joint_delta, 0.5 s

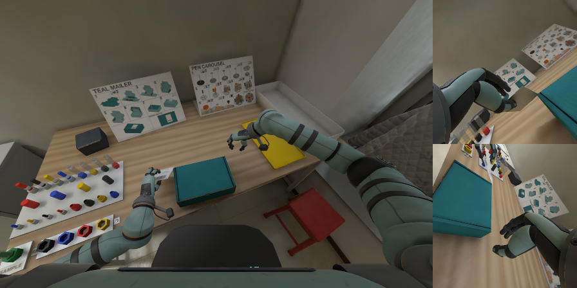R joints 49 43 -51 95 95 -68 -4, 473 -89 151, 0 0 -100, 32 95 0, 26, tips 13 20 104, 17 59 105, 4 59 105. L joints -9 48 -47 132 -37 -77 118, 344 231 136, 68 2 -73, -71 -21 -67, 19, tips 13 -22 105, 18 -54 105, 3 -54 105. Torso joints 340. Base. Head 0 49. Camera 90 1 665, 62 0 -78, 0 -100 0

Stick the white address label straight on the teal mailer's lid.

R500500500500500500500501t500499500i500500500m500500500 L500500500500500500500488t500493500i500506500m500507500 B500500500
